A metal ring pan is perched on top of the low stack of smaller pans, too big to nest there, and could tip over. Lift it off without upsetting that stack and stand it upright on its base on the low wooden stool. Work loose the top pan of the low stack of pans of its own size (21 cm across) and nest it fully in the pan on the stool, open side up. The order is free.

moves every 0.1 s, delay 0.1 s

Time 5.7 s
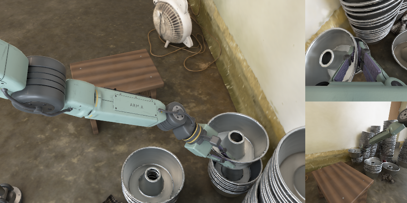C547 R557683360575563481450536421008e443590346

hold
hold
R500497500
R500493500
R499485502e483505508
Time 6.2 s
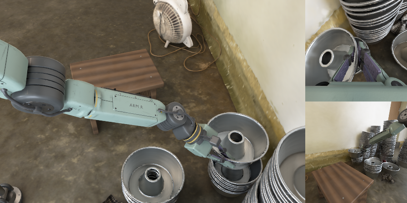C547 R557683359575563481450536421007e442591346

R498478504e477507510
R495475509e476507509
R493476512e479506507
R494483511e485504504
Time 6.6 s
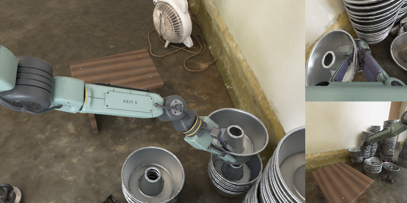C547 R556675362575563481450535421011e434593349

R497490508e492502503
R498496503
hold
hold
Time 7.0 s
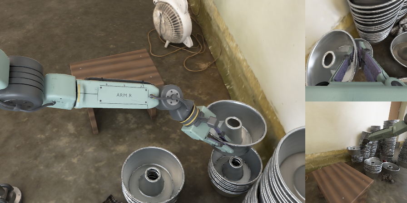C547 R554670365575563480450535421010e429594351

hold
R501499500
Re502502493
Re502504489
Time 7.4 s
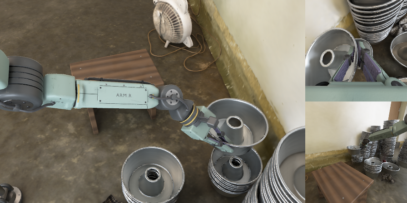C547 R554670365575563480450535421008e429594351

Re502505488
hold
R499499501e500504491
R495497504501499500500e496505490
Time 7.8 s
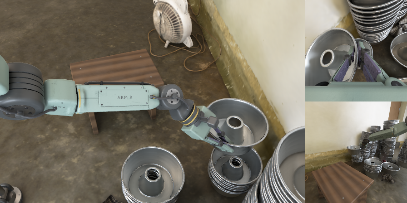C547 R554670365575563480450535421007e430596347

R489495507501498500500e489507491
R479490516501497499500e480510490
R471485522500497500500e474512487
R464482527500496500500
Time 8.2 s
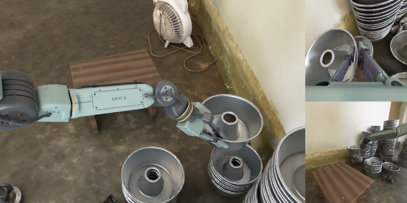C547 R549667369576563483452536420007e425599342

R461481529500495500500
R459480531500494500500
R459479531500495500500
R460481530500495500500
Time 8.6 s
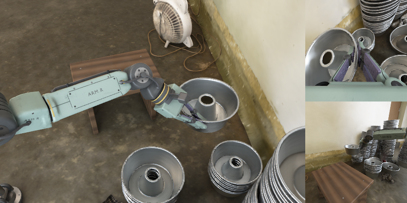C547 R532659381576564489458536417007e414604334

R459483531500495500500
R458486531500495500500
R457488532500495500500
R457491533500495500500
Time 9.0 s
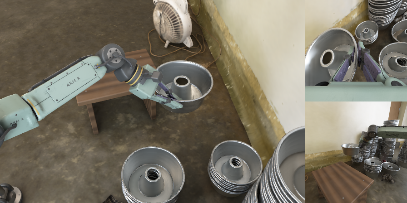C547 R514652394577564495465535413007e409605328

R456493534501495500500
R457495533501495501500
R456497534500495501500
R457499533500495500500
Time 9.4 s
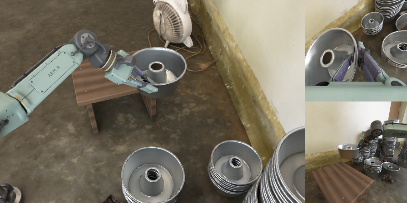C547 R497649407577564500471536411007e406606328

R457502533500494500500
R458505533501494500500
R459507532501495501500
R461510530500496501500
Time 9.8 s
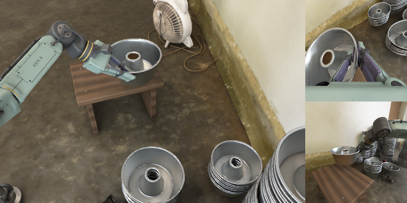C547 R476649423576564507479535409007e404605332

R466512526500497500500e491496518
R473516520
R480518514501499501500
R489517508
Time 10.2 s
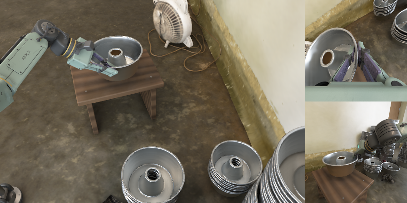C547 R461655434576564510483535408007e401603339

R493516505
R498513502
R500510500
R500506500
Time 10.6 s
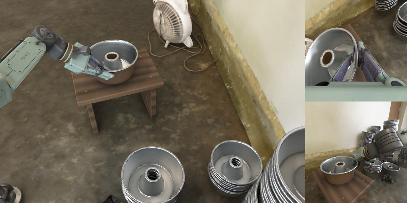C547 R458662436576565510483535408007e400602343

R500503500
hold
hold
R500503499
R500505499
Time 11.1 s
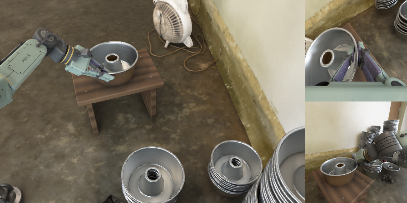C547 R458664436576564511483536408007e401602343

R500506499
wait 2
R500503499499500501520
R500501499
hold
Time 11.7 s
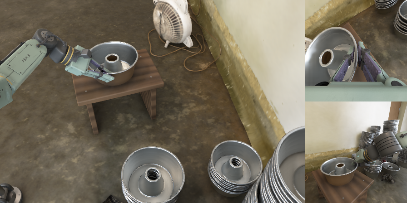C547 R458664436575565510482535408011e401602343

R500497501
R500499500
hold
hold
hold
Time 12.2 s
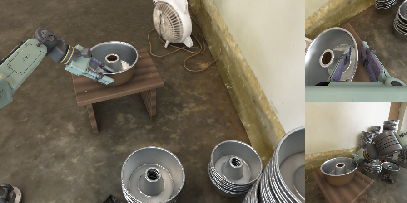C547 R458664436575565510482535408027e401602343

R500496499
R499491498
R499483496
R499475493
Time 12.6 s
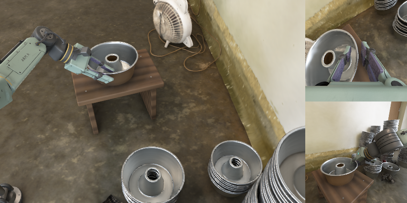C547 R457661436575565510482535408027e401603342

R501470488499500501500
R504470482498500502500
R510476474496501504500
R515485466494501507500
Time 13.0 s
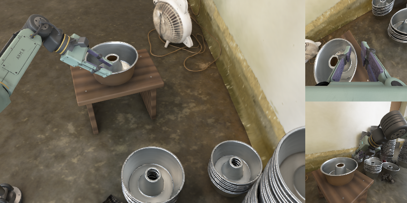C547 R458648429573567510482533407027e401604335

R519496460492501509500
R520505458491501510500
R522513455491502510500
R521517457492502511500
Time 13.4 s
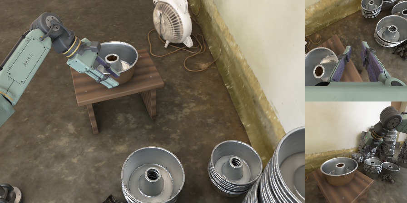C547 R465647414565576501478521405027e403606326

R521519457491501511500
R521520456491501511500
R520521457491501511500
R521521456491501511500
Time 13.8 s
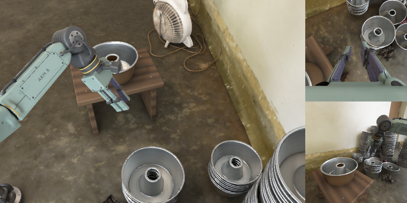C547 R476656393550586489474502404027e405607319

R521520457491501510500
R521520455491502511500
R520520458492501510500
R520521458492501510500
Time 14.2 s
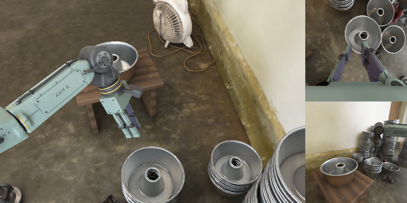C547 R485665374535591476473485405027e406607318

R519521461493501508500
R517521464495501506500
R513519473497500503500
R509515481
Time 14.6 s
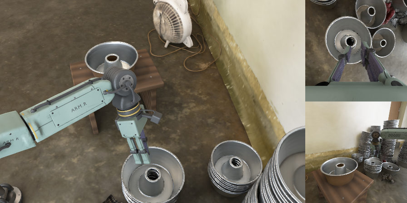C547 R493674357524592468474474407027e408606321

R505508490
R502503496
hold
R500501500
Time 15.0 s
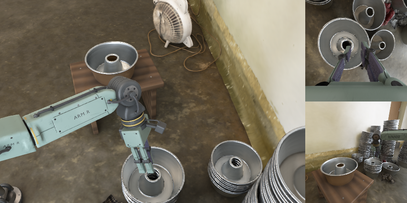C547 R495677354524591467475473407027e409606320

hold
hold
hold
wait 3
R501505500
